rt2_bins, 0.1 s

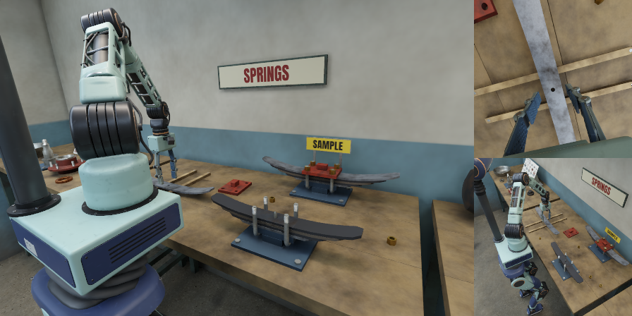R 425 335 63, -1 0 -100, -100 0 1, 63. Base. Camera -233 -484 431, 79 54 -29, 55 -83 -6

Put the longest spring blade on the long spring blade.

0 128 128 124 128 128 128 139 128 128 128
